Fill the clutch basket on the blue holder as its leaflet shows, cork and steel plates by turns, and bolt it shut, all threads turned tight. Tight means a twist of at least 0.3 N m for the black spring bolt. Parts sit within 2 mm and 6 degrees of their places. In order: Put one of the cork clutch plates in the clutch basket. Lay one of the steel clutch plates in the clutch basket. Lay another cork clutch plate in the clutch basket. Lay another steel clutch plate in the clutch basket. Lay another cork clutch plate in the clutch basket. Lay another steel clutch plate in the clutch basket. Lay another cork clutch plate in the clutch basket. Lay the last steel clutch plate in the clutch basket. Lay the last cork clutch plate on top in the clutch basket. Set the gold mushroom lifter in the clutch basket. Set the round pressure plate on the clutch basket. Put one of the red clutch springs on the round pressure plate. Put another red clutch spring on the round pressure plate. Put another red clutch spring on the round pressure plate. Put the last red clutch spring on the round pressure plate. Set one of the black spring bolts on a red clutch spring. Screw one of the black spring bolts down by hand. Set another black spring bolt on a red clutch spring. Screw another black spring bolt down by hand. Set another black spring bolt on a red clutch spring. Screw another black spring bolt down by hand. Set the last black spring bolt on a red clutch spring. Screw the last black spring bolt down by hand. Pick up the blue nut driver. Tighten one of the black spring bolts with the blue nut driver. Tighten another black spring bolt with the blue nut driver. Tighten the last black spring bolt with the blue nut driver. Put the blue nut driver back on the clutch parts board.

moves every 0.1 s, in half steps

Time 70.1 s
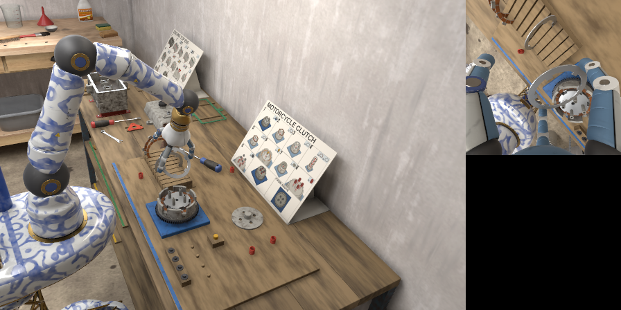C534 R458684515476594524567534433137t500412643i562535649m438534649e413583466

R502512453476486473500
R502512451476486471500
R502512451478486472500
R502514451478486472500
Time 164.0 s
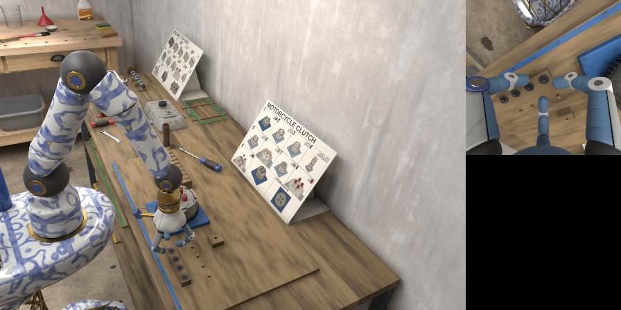C534 R468716445499600500553500585037t500469634i521512632m479512632e423585447

Rt500508497i497498500
Rt500506499
Rt500505500i499499500
Rt500505500
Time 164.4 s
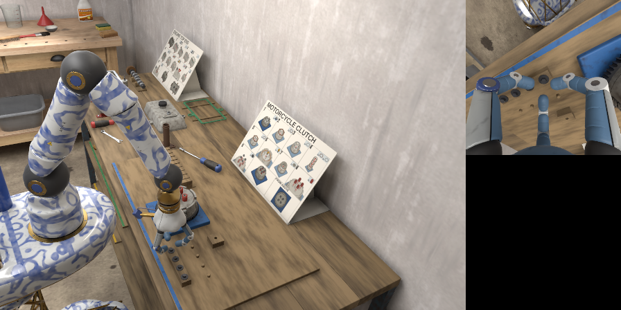C534 R468716445500600500553500585028t500476632i518510633m482511633e423585447

R500508500t500504499i497499498m503498498
R502520500t500502500i499500500m501500500
R504526501500498500500i500500501m499500500
R504526501i501501501m499501501
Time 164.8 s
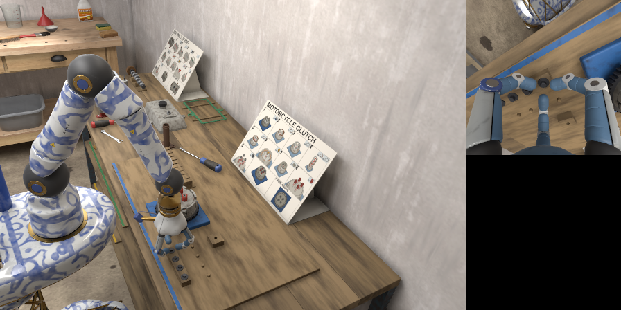C534 R468720445499600500552500586025t500479632i518510633m482510632e426587447

R500518502
hold
R500502500
hold
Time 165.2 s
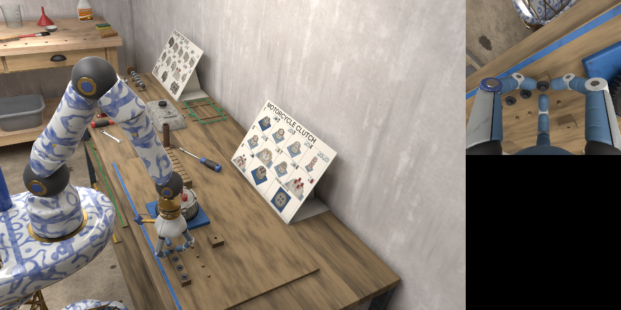C534 R468722446500600500552500586026t500479633i518511633m482511633e429588447

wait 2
Rt500503500i497498500m503498500
Rt500505500i496497500m504497500
Rt500505500i496497500m504497500
Rt500504500i496497500m505497500
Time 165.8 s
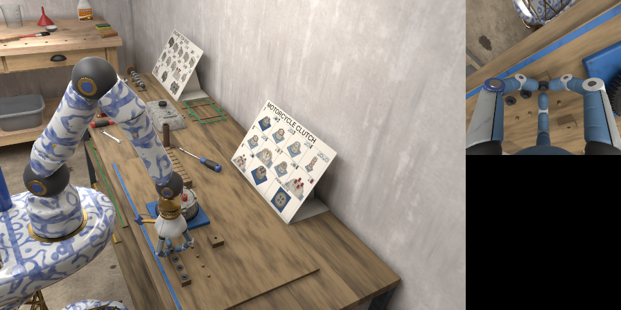C534 R468722446500600500552500586019t500483633i515509633m485509633e429588447

Rt500504500i495497500m505498500
Rt500504500m505498500
Rt500504500i495497500m505497500
Rt500504500i495497500m505497500
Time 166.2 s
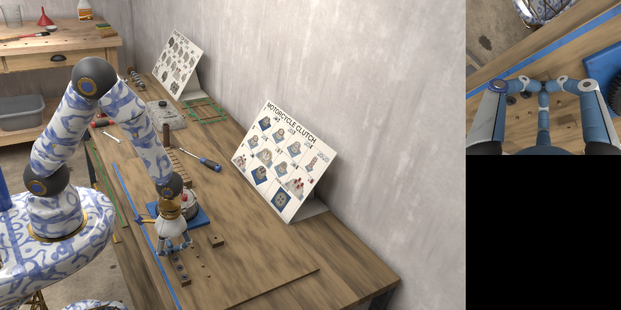C534 R468722446500600500552500586008t500488633i510506633m490506633e429588447

Rt500500499i499500499m501499499
Rt500502498i496498497m503498497
Rt500504496i493496494m506496494
Rt500506496i492495493m508495493
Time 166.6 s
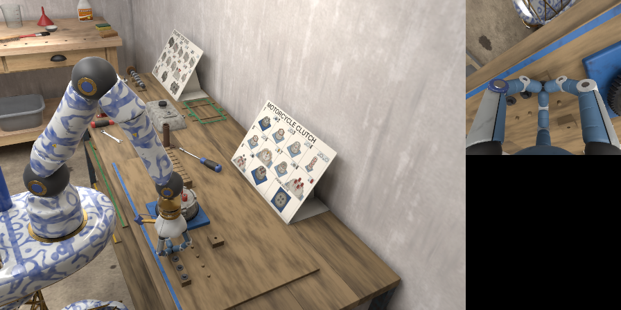C534 R468722446500600500552500586005t500489632i509505633m491505633e429588447

Ri493496494
Rt500505497m507496495
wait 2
R500474500
R500446500
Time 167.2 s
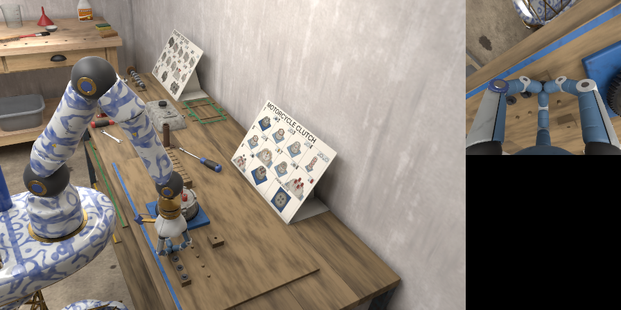C534 R468720446499600500552500586005t500489632i509505632m491505632e427587447

R498422500
R499410504500492500500
R503414519500468500500
R505428536500442500500
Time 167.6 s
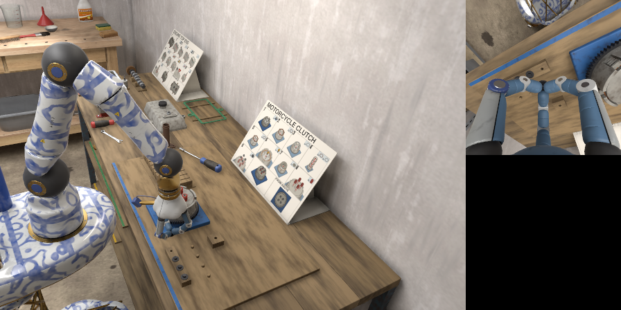C534 R468703447500600500543500590005t500489632i509505632m491505632e412581448

R506454549500424502500
R507478553500416502500
R506494555500414500500
R507498553500414500500
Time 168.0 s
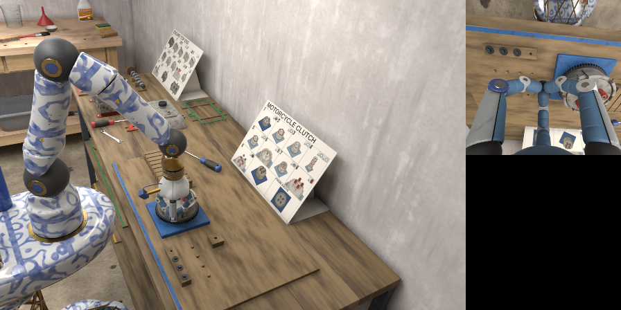C534 R470696457500600500494500600005t500489632i509505632m491505632e409580450

R505500553500414500500
R505500553500414500500
R505500553500414500500
R505500553500414500500
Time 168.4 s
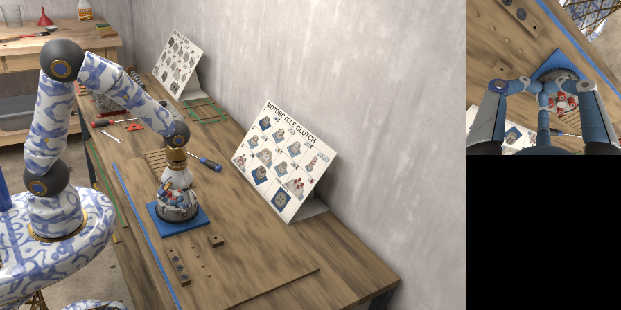C534 R471696469500600500430500571005t500489632i509505632m491505632e412580451

R505500553500414500500
R507500553500414500500e521508497
R507500553500414500500
R506500549500416500500
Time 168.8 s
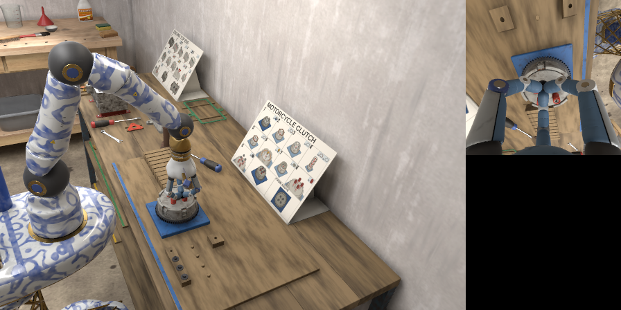C534 R472696480500600500401500516005t500489632i509505632m491505632e416582452

R503508544500420500500
R504514534500430500500
R503512519502458500500
hold
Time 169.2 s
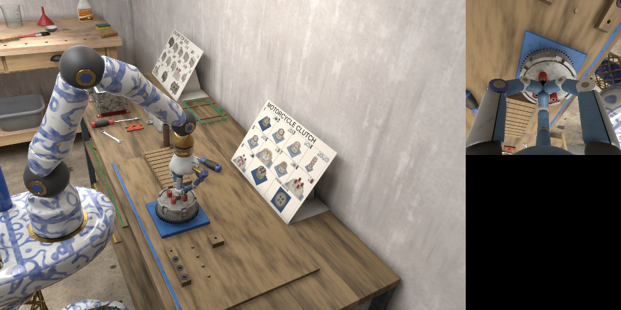C534 R473699488500600500405500468005t500489632i509505632m491505632e421584452

hold
hold
R500506498500486500500t500509494i489493491m512493491
R499510498500474500500t500514489i483489484m518490483
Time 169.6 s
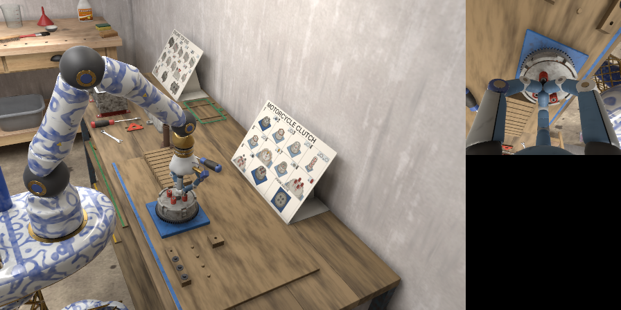C534 R473699488500600500406500467005t500489632i509505632m491505632e421584452

R499512498500480500500t500515488i482489482m519489482
R500512500500500500500
R500508500500544500500
R500502502500588500500i481489481m519489481
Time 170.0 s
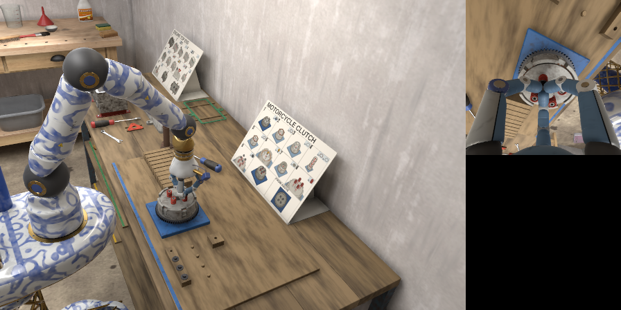C534 R473701487500600500405500468005t500489632i509505632m492505632e423585452

R500502502500610500500
R500502500500616500500
R500502500500616500500
R500502500502616500500
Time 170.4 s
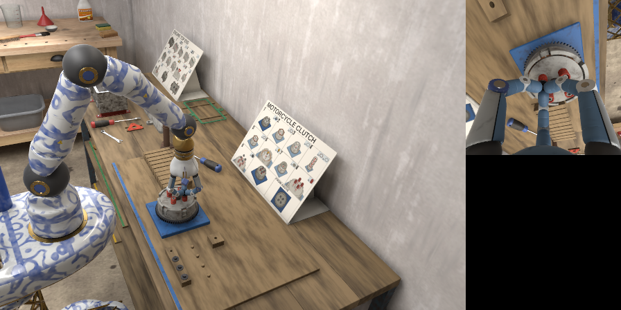C534 R473701488500600500412500547005t500489632i509505632m492505632e421584456

R500502500502616499500
R500500500500616500500
R500500500500616500500
R500502500500616500500
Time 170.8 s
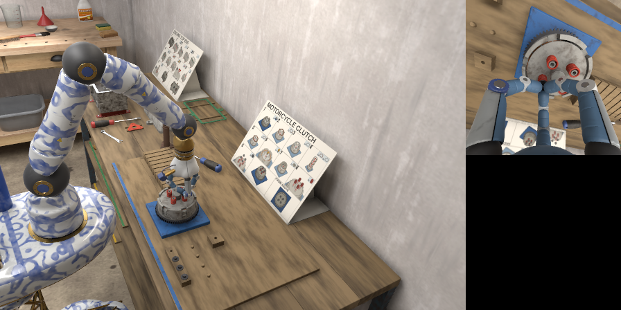C534 R473701488500600500476500597005t500489632i509505632m492505632e420584459

R499500498500614500500
R499500498502614500500
R499500498502614499500
R499500498500614500500
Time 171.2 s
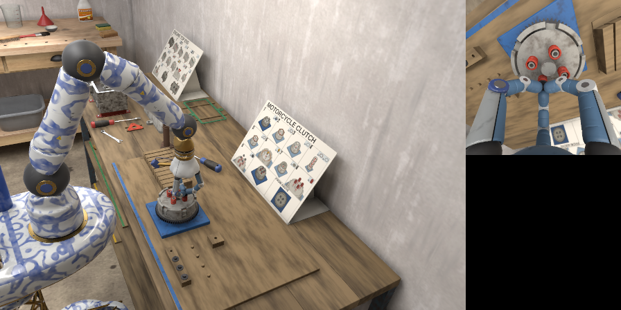C534 R474701488500600500556499583005t500489632i509505632m492505632e418584462

R498500500500616500500
R498500500500616500500
R496500499502614500500
R496500499502614500500
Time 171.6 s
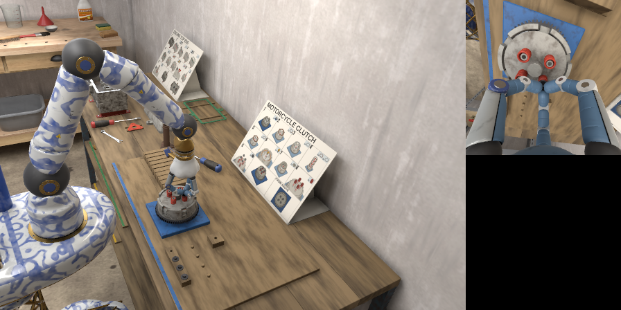C534 R474701487500600500599500513005t500489632i509505632m492505632e417584465

R496500499500614500500
R496500499500614500500
R496500499500616498500
R496500499500616498500
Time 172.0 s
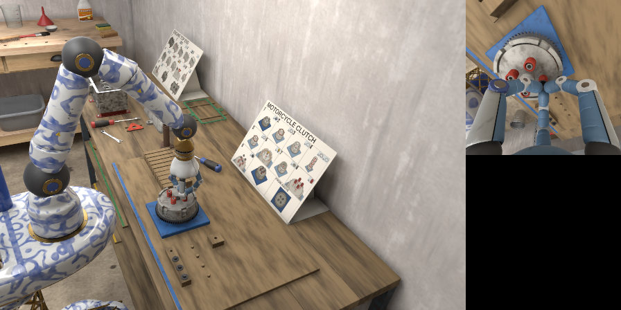C534 R474701487500600500576500435005t500489632i509505632m492505632e416584469

R496500499502614500500
R496500499502614500500
R496500501500614500500
R496500501500614500500
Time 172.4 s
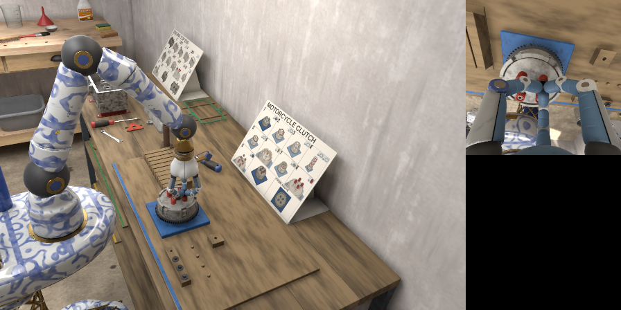C534 R473701487500600500503500400005t500489632i509505632m492505632e414585472

R496498501500616500500
R496496501500616500500
R496496501500614500500
R496494501500612500500
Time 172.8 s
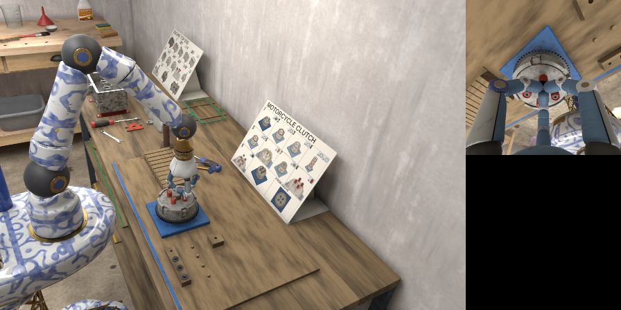C534 R473701487500600500428500431004t500489632i509505632m492505632e412585476

R496492501500602500500
R496494501500592500500e480512546
R496494501500574500500e471524571
R498492501500540500500
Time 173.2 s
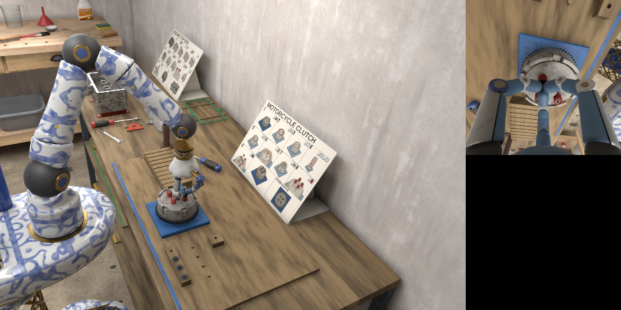C534 R473701487500600500400500491004t500488633i509504632m492504632e409588486

hold
Re494500507
hold
hold
